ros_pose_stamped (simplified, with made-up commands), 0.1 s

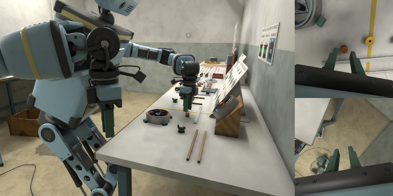R 267 -464 169, 1 0 -100, 54 -84 0, 24. L 491 94 47, -1 0 -100, 52 86 0, 33. Base. Camera 433 -896 385, -15 95 -28, 99 15 0
right_pose: {position: {x: 0.2668, y: -0.4636, z: 0.1692}, orientation: {x: -0.960, y: -0.281, z: -0.004, w: 0.000}}
right_gripper: {position: 0.0239}
left_pose: {position: {x: 0.4913, y: 0.0943, z: 0.0472}, orientation: {x: -0.268, y: -0.963, z: 0.001, w: 0.004}}
left_gripper: {position: 0.0327}
base: {forward: 0.0000, left: 0.0000, turn_left: 0.000}

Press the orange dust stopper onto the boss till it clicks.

right_pose: {position: {x: 0.2668, y: -0.4636, z: 0.1691}, orientation: {x: -0.960, y: -0.281, z: -0.004, w: 0.000}}
left_pose: {position: {x: 0.4927, y: 0.0953, z: 0.0303}, orientation: {x: -0.269, y: -0.963, z: 0.001, w: 0.003}}
base: {forward: 0.0002, left: 0.0000, turn_left: 0.000}
